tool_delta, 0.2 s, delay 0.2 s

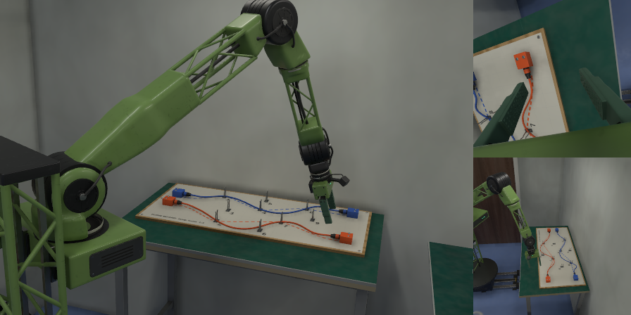R 348 701 1677, 32 94 8, -29 18 -94, 83. Base. Camera 859, 1 29 96, 100 -4 0

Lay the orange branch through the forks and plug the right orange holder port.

done
